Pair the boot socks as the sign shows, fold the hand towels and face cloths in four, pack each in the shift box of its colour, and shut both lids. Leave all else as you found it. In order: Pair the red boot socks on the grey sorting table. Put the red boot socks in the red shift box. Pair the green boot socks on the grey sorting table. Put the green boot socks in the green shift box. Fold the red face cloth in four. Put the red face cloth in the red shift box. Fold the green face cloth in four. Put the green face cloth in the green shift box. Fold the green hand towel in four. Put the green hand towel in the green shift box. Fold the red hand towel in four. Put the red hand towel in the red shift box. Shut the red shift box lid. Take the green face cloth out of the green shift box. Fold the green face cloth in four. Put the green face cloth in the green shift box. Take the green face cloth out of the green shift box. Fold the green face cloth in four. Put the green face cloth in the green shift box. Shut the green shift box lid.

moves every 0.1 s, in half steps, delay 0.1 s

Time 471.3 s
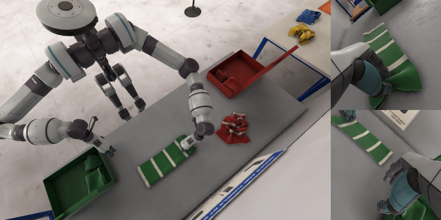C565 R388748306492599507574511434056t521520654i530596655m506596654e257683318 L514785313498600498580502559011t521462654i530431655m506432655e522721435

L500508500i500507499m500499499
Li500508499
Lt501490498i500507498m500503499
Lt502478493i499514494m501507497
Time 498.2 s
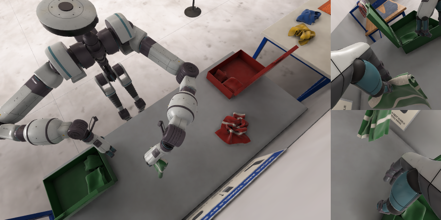C565 R389748306492599507574511434056t521520654i530596655m506596654e257683318 L467722284496600496573506568004t521462655i529438655m508438655e519697408

L510476528502470498500e528480536
L509478527502470498500e526478536
L509480527502470498500e524480535
L508480529502470498500i499522490
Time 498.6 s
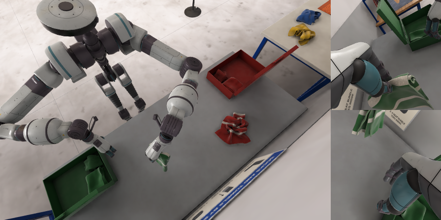C565 R389748306492599507574511434056t521520654i530596655m506596654e257683318 L469718290498600497557504582004t520462655i529439655m508438655e524693415

L506482529502470498500
L507482527502470498500
L507484527504472499500m499513493
L506486529504472499500
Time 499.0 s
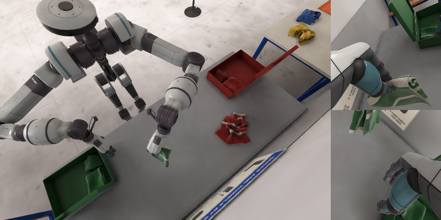C565 R389748306492599507574511434056t521520654i530596655m506596654e257683318 L471714297499600499537502593004t520462655i530439654m508437656e527690421

L504488529502470498500
L504490529500470498500t506459484
L504490529500470498500
L502492529502470500500e510486517
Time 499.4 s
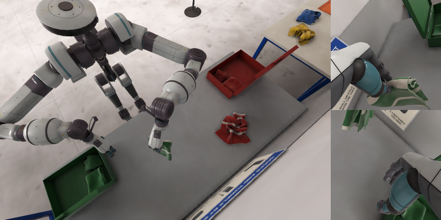C565 R389748306492599507574511434056t521520654i530596655m506596654e257683318 L472711303500600500516500599003t518462655i530439654m506437656e530688426

L502490529500470500500
L502490529500470498500
L500490528500470498500
L500492528500470500500
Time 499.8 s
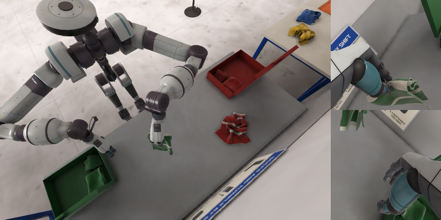C565 R389748306492599507574511434056t521520654i530596655m506596654e257683318 L472710309500600500493500600003t517462655i530440654m506437656e531686429

L500492530500470500500
L500492530500470500500
L500492530502470500500
L498494530502470498500e502486498
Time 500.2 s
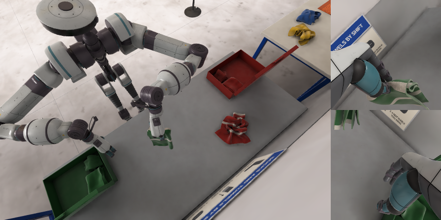C565 R389748306492599507574511434056t521520654i530596655m506596654e257683318 L472708316500600499471500596003t516462654i530440654m506437656e532685430

L498496530502470498500e501486496
L496498528500470498500e499492494
L497498526500472500500e497494492
L497498524502476500500
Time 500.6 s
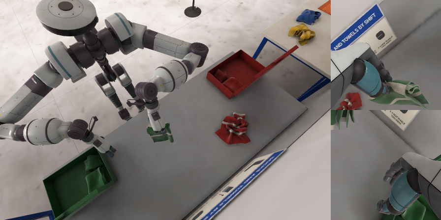C565 R389748306492599507574511434056t521520654i530596655m506596654e257683318 L472707322500600499451501587003t515462654i530441654m506436656e532683430

L498498518502484498500
L498498512502488498500
hold
L498500502
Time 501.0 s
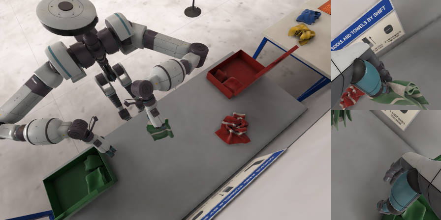C565 R389748306492599507574511434056t521520654i530596655m506596654e257683318 L472707326500600500441500580003t514462654i530441654m506436656e532683429

hold
L500500500
hold
hold
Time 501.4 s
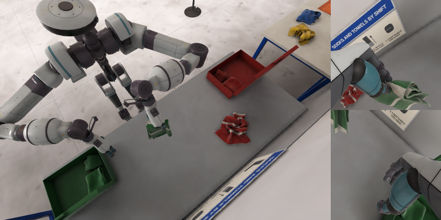C565 R389748306492599507574511434056t521520654i530596655m506596654e257683318 L472707326500600501441500581003t514462654i530441654m506436656e532683428

hold
hold
hold
hold
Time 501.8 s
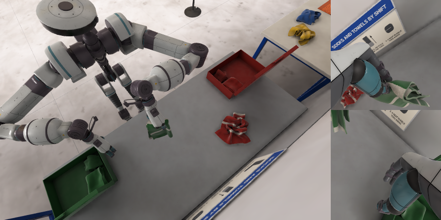C565 R389748306492599507574511434056t521520654i530596655m506596654e257683318 L472707326500600501441500581003t514462654i530441654m506436656e532683428

hold
hold
hold
hold
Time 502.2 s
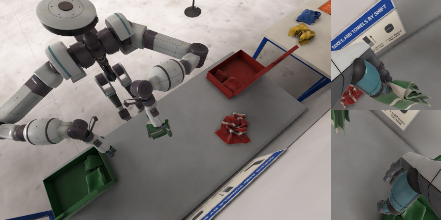C565 R389748306492599507574511434056t521520654i530596655m506596654e257683318 L472707326500600501441500581003t514462654i530441654m506436656e532683428

hold
hold
hold
hold
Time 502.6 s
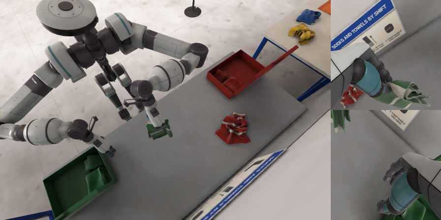C565 R389748306492599507574511434056t521520654i530596655m506596654e257683318 L472707326500600501441500581003t514462654i530441654m506436656e532683428

hold
hold
hold
hold
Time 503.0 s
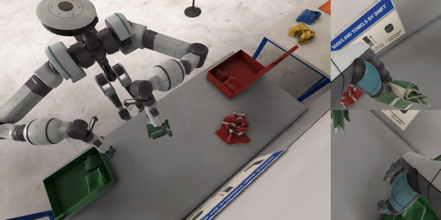C565 R389748306492599507574511434056t521520654i530596655m506596654e257683318 L472707326500600501441500581003t514462654i530441654m506436656e532683428

hold
hold
hold
hold
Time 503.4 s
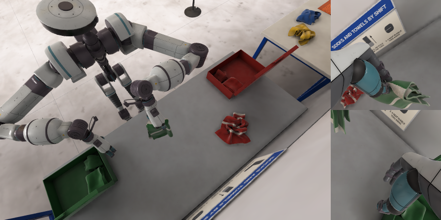C565 R389748306492599507574511434056t521520654i530596655m506596654e257683318 L472707326500600501441500581003t514462654i530441654m506436656e532683428

hold
hold
hold
hold
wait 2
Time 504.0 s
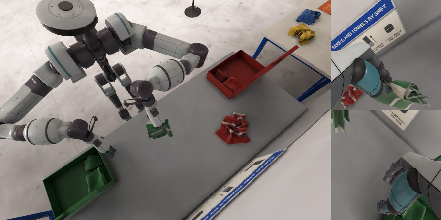C565 R389748306492599507574511434056t521520654i530596655m506596654e257683318 L472707326500600501441500581003t514462654i530441654m506436656e532683428

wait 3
B500499500
B500498500
B500496500
B499493500
B499491500
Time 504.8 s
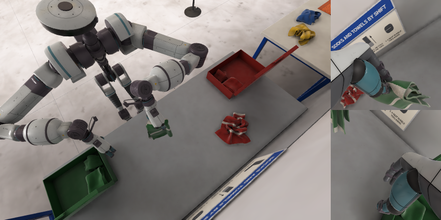C565 R388748305492599507574511434056t521520654i530596655m506596654e256683317 L471707325500600501441500581003t514462654i530441654m506436656e530683428

B499489500
B498488500
B498486500
B498484500
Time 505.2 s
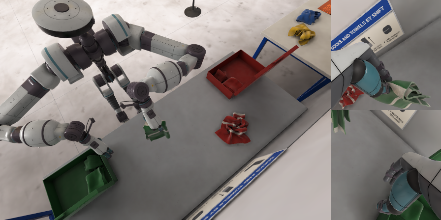C565 R383748303492599507574511434056t521520654i530596655m506596654e251683314 L466707323500600501441500581003t514462654i530441654m506436656e526683425

B498482500
B498480500
B498478500
B497476501
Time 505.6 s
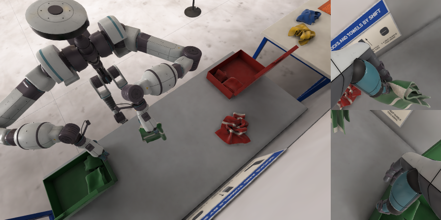C565 R376748299492599507574511434056t521520654i530596655m506596654e244683310 L459707319500600501441500581003t514462654i530441654m506436656e518683421

B497475501
B497473500
B497472500
B497470500
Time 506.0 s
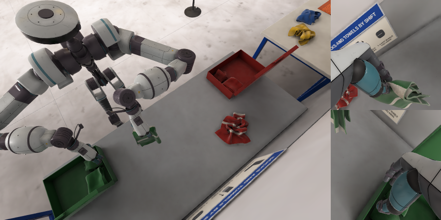C565 R365748293492599507574511434056t521520654i530596655m506596654e234683304 L448707313500600501441500580003t514462654i530441654m506436656e508683415

B497469500
B496468500
B496466501
B496465501
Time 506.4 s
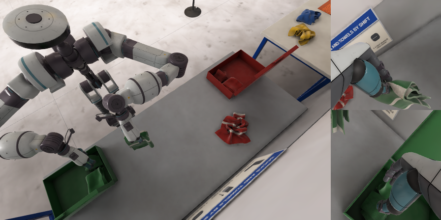C565 R355748287492599507574511434056t521520654i530596655m506596654e222683297 L438707306500600501441500580003t514462654i530441654m506436656e496683409

B496464500
B496463500
B496462500
B495462500
